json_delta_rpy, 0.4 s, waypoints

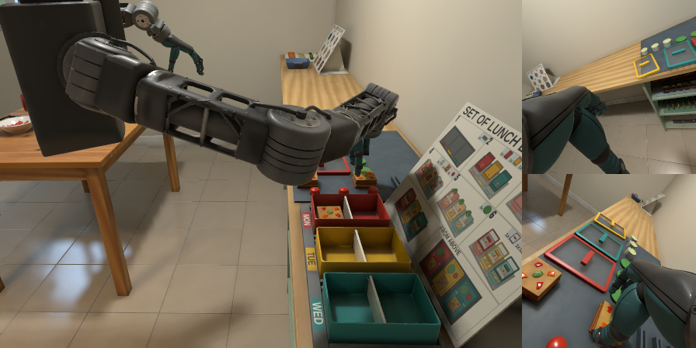R 621 -242 64, -3 -3 -100, 55 84 -4, 43, tips 15 7 124, 15 87 125, 6 44 74, -10 40 66. L 380 382 237, 0 0 -100, -100 0 0, 96, tips 15 12 123, 21 -106 124, 4 -106 125, -13 -107 122. Base. Camera -38 -912 495, 43 78 -44, 87 -49 -3

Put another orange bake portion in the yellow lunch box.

{"right": {"position": {"x": 22.4, "y": -15.3, "z": 0.2}, "rotation": {"roll": 0.0, "pitch": -0.5, "yaw": -0.2}, "thumb": {"thumb_x": 0.1, "thumb_y": -0.4, "thumb_z": 0.0}, "index": {"index_x": 0.0, "index_y": 0.2, "index_z": 0.0}, "middle": {"middle_x": 0.0, "middle_y": 0.1, "middle_z": -0.5}, "ring": {"ring_x": 0.0, "ring_y": 0.0, "ring_z": 0.1}}, "left": {"position": {"x": -0.2, "y": -0.2, "z": -0.1}}}
